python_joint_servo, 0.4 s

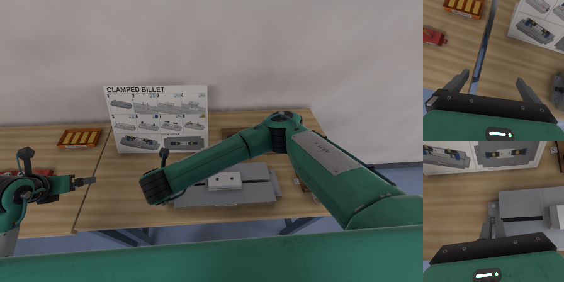R joints 68 0 -104 107 -145 93 107, 429 132 937, 50 5 -86, 9 -100 0, 8. L joints -19 34 23 137 -143 91 13, 409 431 1003, 51 3 -86, 6 -100 0, 110. Torso joints 760. Base. Head -4 52. Camera 128 -2 1544, 61 -4 -79, -7 -100 0
right.servo_j([1.188, -0.007, -1.820, 1.865, -2.523, 1.616, 1.870])
right.gripper.move(0.008)
left.servo_j([-0.330, 0.587, 0.406, 2.397, -2.491, 1.591, 0.235])
left.gripper.move(0.110)
torso.move(0.760)
base.move(0.000, 0.000, 0.000)
head.move(-0.069, 0.907)

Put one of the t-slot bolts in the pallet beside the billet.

right.servo_j([1.189, 0.016, -1.824, 1.888, -2.525, 1.616, 1.871])
right.gripper.move(0.000)
head.move(-0.066, 0.907)
